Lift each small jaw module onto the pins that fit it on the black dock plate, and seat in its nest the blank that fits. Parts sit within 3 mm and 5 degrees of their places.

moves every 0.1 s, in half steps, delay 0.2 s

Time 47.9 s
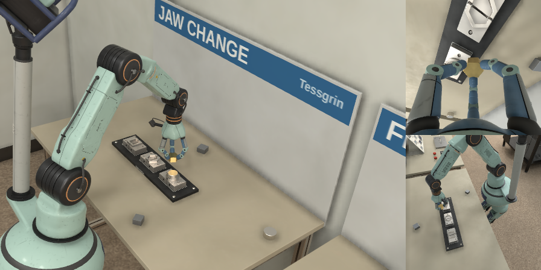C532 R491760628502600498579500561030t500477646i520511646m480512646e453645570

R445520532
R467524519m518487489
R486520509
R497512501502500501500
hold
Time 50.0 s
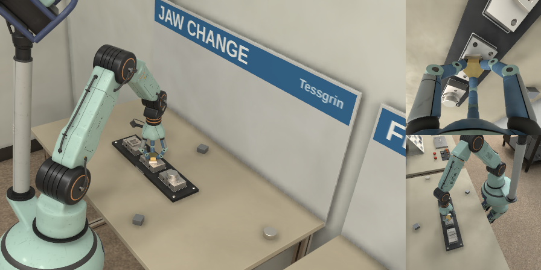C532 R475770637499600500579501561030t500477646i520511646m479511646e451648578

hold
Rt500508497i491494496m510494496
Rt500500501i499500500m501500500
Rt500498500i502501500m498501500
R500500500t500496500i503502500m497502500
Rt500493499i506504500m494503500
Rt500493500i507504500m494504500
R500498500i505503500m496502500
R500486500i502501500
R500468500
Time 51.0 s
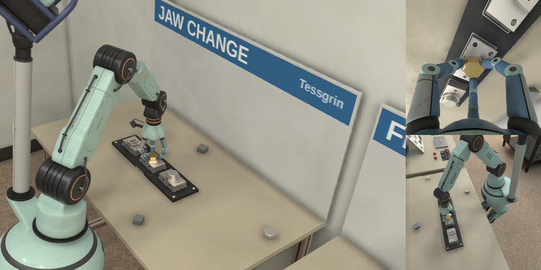C532 R475769637499600500579501561044t500470646i525515646m474515646e451648577

R500458500
R501456498
R501468498
R500482500
R499492502
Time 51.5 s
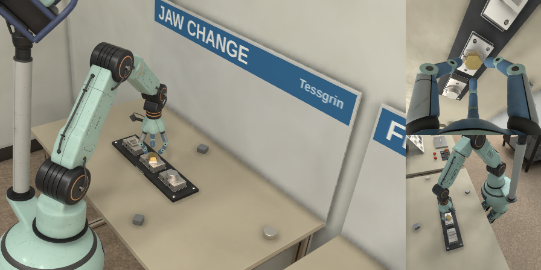C532 R475760637500600500579500561048t500468647i527516646m472516646e448644573

hold
hold
B499500500
B493501500
B479504500
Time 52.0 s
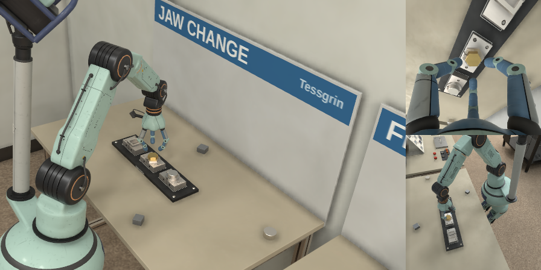C532 R475759637499600500579501561048t500468647i527516646m472516646e448644573

B464508500
B454510500
R493496497 B452510500
B457509500
B470507500
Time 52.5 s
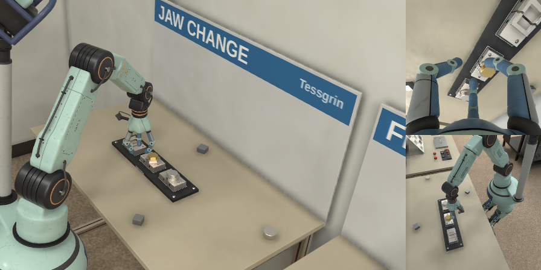C532 R457759628500600500579500561048t500468647i527516646m472516646e431644564

B487503500
hold
hold
hold
hold
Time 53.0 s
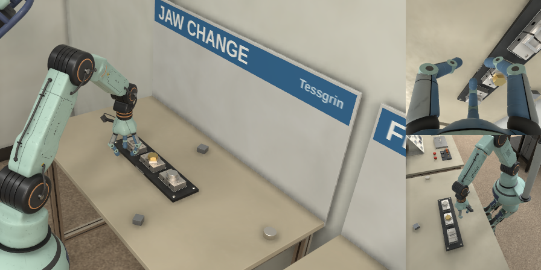C532 R451759625499600500579501561048t500468647i527516646m472516646e423644561

hold
hold
hold
hold
hold
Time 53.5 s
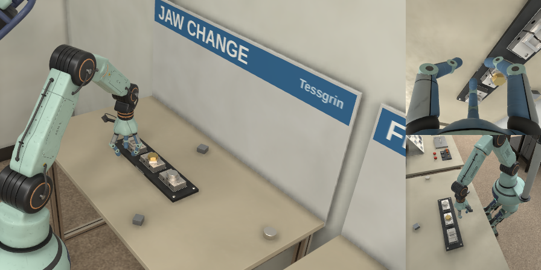C532 R450759625499600500579501561048t500468647i527516646m472516646e423644561

R505500482t500502500i498499500m502499500
R510502463500496500500t500506498i494496498m506497498
R518504436500488500500t500502500i498498500m502499500
R525504413500480500500t500499500i501500500m500501500
R527504401500474500500t500497501i503502501m498502501
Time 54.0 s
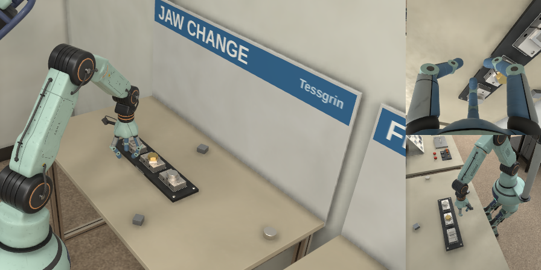C532 R452759617499600500577500564040t500472646i524514645m476514645e423641556

R528504399498472499500
R529504398498470499500
R529504398498470499500
R528504399498470499500
R528506399498470499500
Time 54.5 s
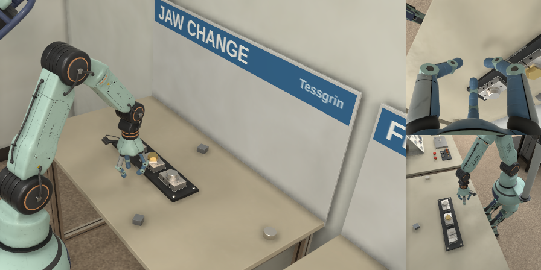C532 R460760589499600501557500582045t500469646i527516646m474515646e423635542

R529506398498470499500
R530510400498470499500
R528520406499472497500
R524530415499476497500
R518536443498486499500
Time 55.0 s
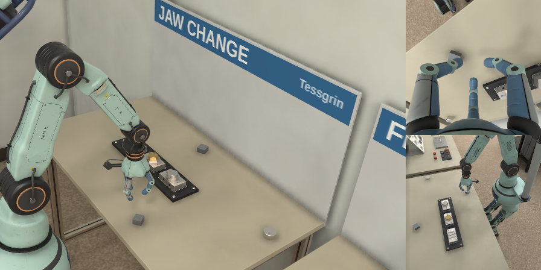C532 R467763562500600501531499595046t500469646i527516646m474516646e423632532

R509538471
R504530491
R501518498498500499500
hold
hold
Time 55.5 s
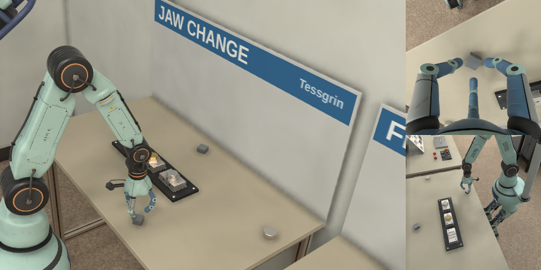C532 R470771554500600500525500597046t500469646i527516646m474516646e429635533

hold
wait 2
R501512498
R501522496500498500500
R503528497
R503526499t500506500i496497500m504497500
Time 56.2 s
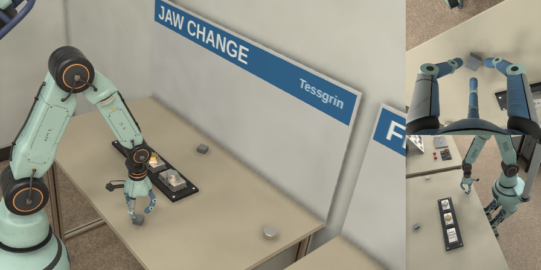C532 R470773554500600500525500597046t500469646i527516646m474516646e431636534

R500520500t500512500i490494500m509494500
R500512500t500512500m509494500
Rt500511500i490494500
Rt500500499i497499498m503499498
Rt500503497i491496495m509496495
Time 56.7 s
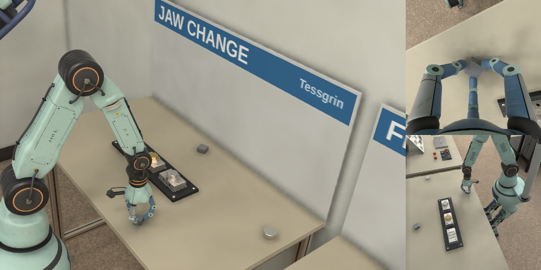C532 R470778554500600500524500597031t500480647i522512647m478512647e435638536

Rt500507494i485493491m516492491
Rt500510495i484492492m517492492
Rt500509496i484493493
Rm516494493
Ri484494493
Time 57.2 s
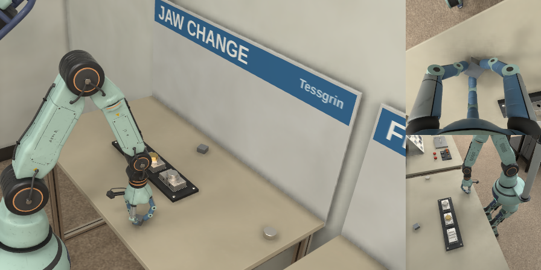C532 R470779553500600500524500597028t500481645i521510646m478510646e435638536

hold
R500498500t500508497
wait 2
R500486500
R500470500
R500460500
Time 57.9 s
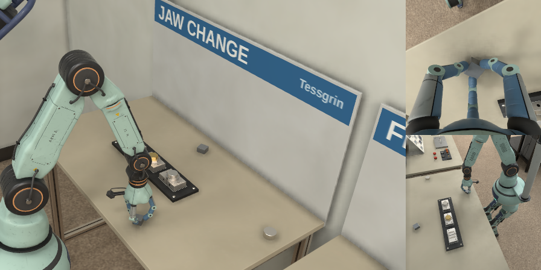C532 R470778553500600500524500597028t500481645i521510646m478510646e434637536

R500456500
R500468500
R500486500
R500496500
hold
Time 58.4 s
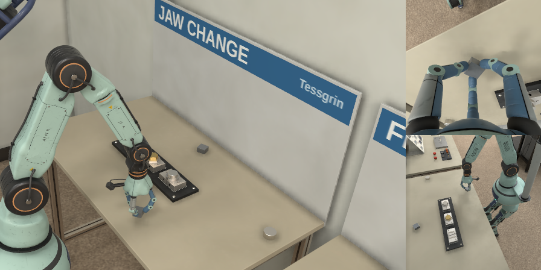C532 R470769553500600500524500597028t500481645i521510646m478510646e427634532

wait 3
R500500500
hold
hold
R500482506
R497466518498498499500i483495492
R491460550500492500500
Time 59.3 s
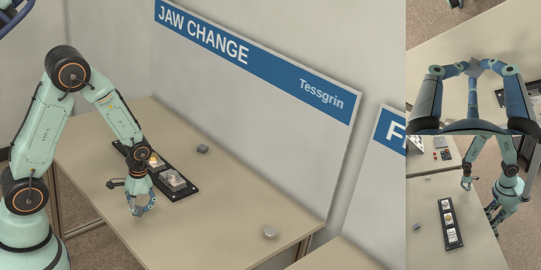C532 R470769554500600500525500597028t500481645i521510646m478510646e426633532

R488466581500484500500
R485478599500478500500
R484490608502474501500
R484498609502472501500m517495493
R482500609501470503500
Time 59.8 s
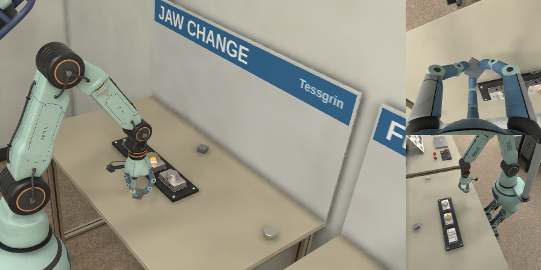C532 R467760572500600499511501599028t500481645i521511646m478510646e423633537

R484500609501470503500
R484500608502470501500
R484500608502470501500
R484500608504472501500
R484500608504472501500
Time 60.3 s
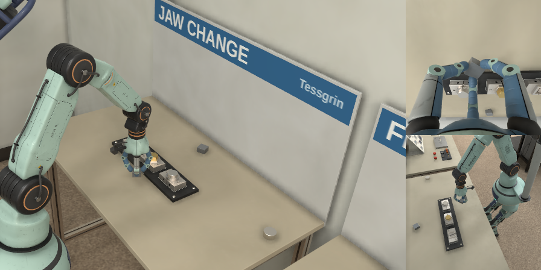C532 R463760602500600499483501599028t500482645i521511646m478511646e427640552

R484498609502470501500
R484498609502470501500
R482500607502472501500
R483500605503472499500
R485502606503472499500
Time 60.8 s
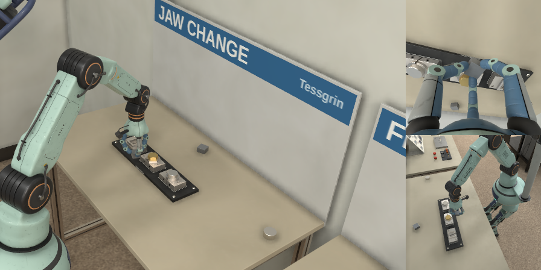C532 R459760629499600499459500591028t500482645i521511646m478511646e428649565

R485506606502476501500
R485512599502482501500
R489520573502488501500
R493526545
R498522521
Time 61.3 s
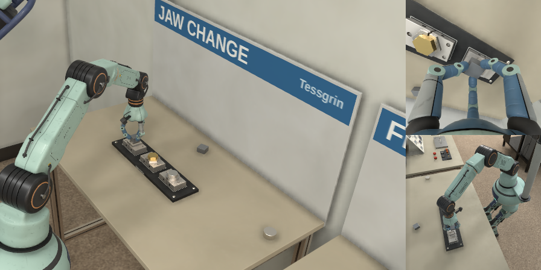C532 R455762660499600499438500579028t500482645i521511646m478511646e427669585

R498514506503500499500
hold
R500500500
hold
hold
